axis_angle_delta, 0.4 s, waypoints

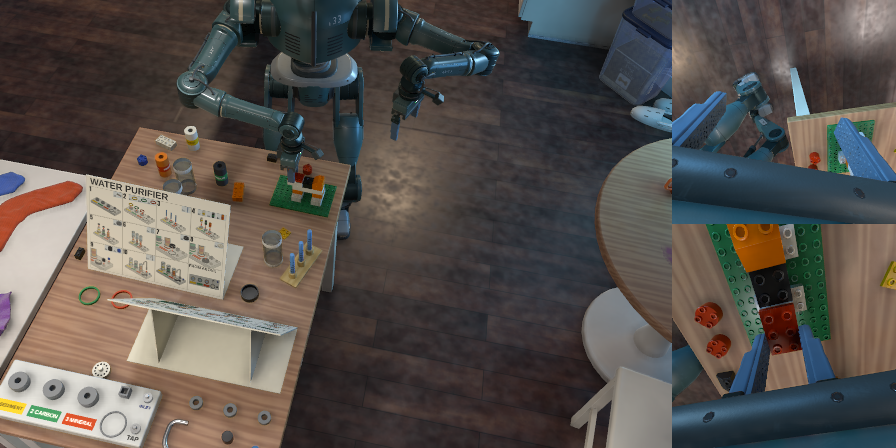R 431 -57 100, 1 0 -100, 98 -22 1, 31. L 346 277 243, 0 0 -100, 83 -56 0, 110. Base. Camera 1677 15 1567, -58 3 -81, 0 100 4

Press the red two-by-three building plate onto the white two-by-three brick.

right position: -0.1 -0.1 -1.2; rotation: 0.82 -0.45 0.36 0.2; gripper: 0.0
left position: 0.1 0.1 -0.1; rotation: -0.23 0.04 0.97 0.6
base: 0.0 0.0 0.0
